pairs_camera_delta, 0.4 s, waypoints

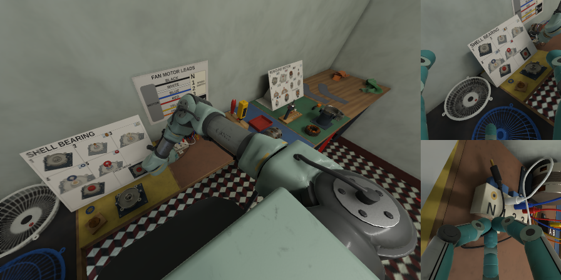R -212 70 790, 3 -10 99, 88 -48 -7, 2, tips 0 -8 147, 9 4 147, -8 4 147. L -568 303 129, 2 -54 84, 98 -16 -13, 142, tips 0 82 147, 71 -41 147, -71 -41 147. Base. Head -33 48. Camera 676, 0 -67 -74

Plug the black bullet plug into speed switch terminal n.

R: position x=+2 y=-32 z=-29 rotation rx=+1.2 ry=-6.0 rz=-5.9 grip=-2 thumb thumb_x=+0 thumb_y=+0 thumb_z=+0 index index_x=-2 index_y=-1 index_z=-1 middle middle_x=+1 middle_y=+0 middle_z=-1 | L: position x=+0 y=+0 z=+0 rotation rx=+0.0 ry=-0.1 rz=+0.0 | base forward=+0 left=+0 turn_left=+0.0 | head pan=+0.1 tilt=+0.0
